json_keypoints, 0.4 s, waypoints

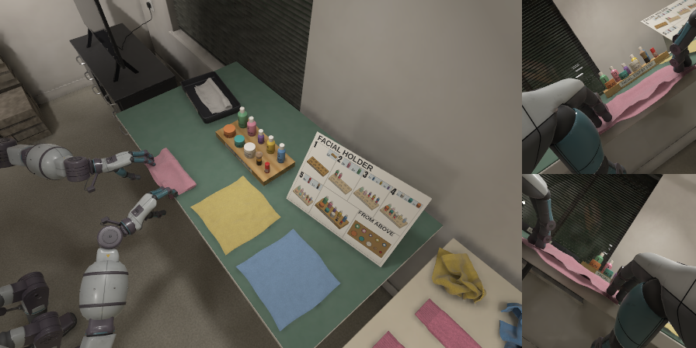R 787 -96 -18, 70 12 -70, 69 12 71, 77, tips 21 10 153, 29 107 155, 6 107 155. L 788 112 -9, 57 -10 -81, -80 15 -58, 76, tips 21 -10 153, 30 -106 155, 6 -106 155. Base. Camera 683 -863 1054, 37 48 -80, 79 -61 -1
{"right": {"points": [702.8, -110.3, 66.0, 754.0, -102.0, -52.5, 820.7, -90.3, 16.5], "thumb": [21.5, 9.6, 153.3], "index": [29.5, 106.8, 154.6], "middle": [5.9, 106.6, 154.7]}, "left": {"points": [719.7, 124.4, 88.2, 750.0, 119.4, -37.4, 826.7, 105.1, 18.4], "thumb": [21.1, -9.8, 153.2], "index": [30.2, -105.8, 155.1], "middle": [5.8, -106.4, 154.8]}, "base": [0.0, 0.0, 0.000]}

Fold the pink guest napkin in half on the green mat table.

{"right": {"points": [704.1, -109.2, 79.0, 765.4, -99.8, -29.9, 814.5, -90.9, 22.5], "thumb": [21.6, 22.9, 153.3], "index": [29.5, 92.6, 154.6], "middle": [5.9, 92.4, 154.8]}, "left": {"points": [720.2, 124.8, 99.8, 760.9, 117.7, -19.7, 823.1, 106.2, 28.7], "thumb": [21.2, -23.2, 153.2], "index": [30.1, -95.7, 155.1], "middle": [5.8, -107.0, 154.8]}}
